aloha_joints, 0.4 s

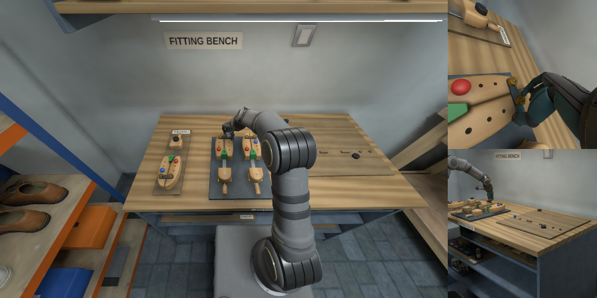R joints -11 31 -2 90 32 28 -48, 582 139 60, -1 -1 -100, 84 54 -1, 10, tips 11 23 90, 15 53 92, 5 37 53. Torso joints 474. Base. Head 0 49. Camera 17 159 623, 65 0 -76, 0 -100 0
[-0.191, 0.544, -0.036, 1.575, 0.559, 0.487, -0.830, 0.12, 0.011, 0.023, 0.090, 0.015, 0.053, 0.092, 0.005, 0.037, 0.053, 0.474, 0.000, 0.000, 0.000, 0.001, 0.862]

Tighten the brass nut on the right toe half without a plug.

[0.023, 0.707, 0.152, 1.330, 0.611, 0.843, -1.372, 0.16, 0.013, 0.022, 0.090, 0.014, 0.058, 0.091, 0.005, 0.037, 0.061, 0.474, 0.000, 0.000, -0.001, 0.001, 0.862]
